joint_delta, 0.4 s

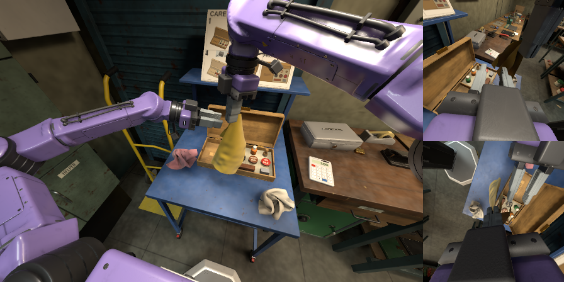R joints 141 -4 63 56 12 -120 -35, 469 59 1184, -5 5 -100, 79 62 -1, 2. L joints 125 69 64 114 -8 -38 -53, 514 110 1133, 31 -91 -26, -95 -32 0, 32. Torso joints 692. Base. Camera 129 23 1413, 69 20 -69, 27 -96 0

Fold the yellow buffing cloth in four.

R500500500500500500500498 B500500500
